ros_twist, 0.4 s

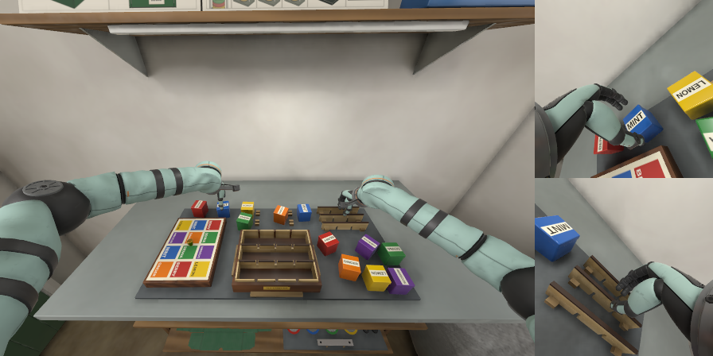R 653 -246 67, 5 1 -100, 100 4 5, 17, tips 13 24 104, 20 54 105, 6 54 105. L 665 212 82, 0 0 -100, -97 -25 0, 57, tips 12 -4 105, 20 -75 105, 5 -74 105. Base. Camera 159 5 539, 83 5 -56, 6 -100 -1

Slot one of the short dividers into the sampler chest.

right_twist: {linear: {x: 0.001, y: 0.004, z: 0.000}, angular: {x: 0.00, y: 0.00, z: 0.00}}
right_gripper: {position: 0.018}
right_thumb: {thumb_x: 0.000, thumb_y: 0.000, thumb_z: 0.000}
right_index: {index_x: 0.000, index_y: 0.000, index_z: 0.000}
right_middle: {middle_x: 0.000, middle_y: 0.000, middle_z: 0.000}
left_twist: {linear: {x: 0.000, y: 0.000, z: 0.000}, angular: {x: 0.00, y: 0.00, z: 0.00}}
left_gripper: {position: 0.057}
left_thumb: {thumb_x: 0.000, thumb_y: 0.000, thumb_z: 0.000}
left_index: {index_x: 0.000, index_y: 0.000, index_z: 0.000}
left_middle: {middle_x: 0.000, middle_y: 0.000, middle_z: 0.000}
cmd_vel: {linear: {x: 0.000, y: 0.000}, angular: {z: 0.000}}
